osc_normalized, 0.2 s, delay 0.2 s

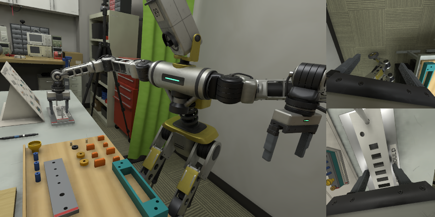R 319 -631 29, 0 0 -100, -97 25 0, 66. L 169 450 206, 0 0 -100, 86 -51 0, 110. Base. Camera 743 481 441, -74 -60 -30, -65 75 11

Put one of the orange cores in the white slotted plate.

[0.008, 0.052, 0.103, 0.000, 0.000, 0.000, -0.19, 0.000, 0.000, 0.000, 0.000, 0.000, 0.000, -1.00, 0.000, 0.000, 0.000]
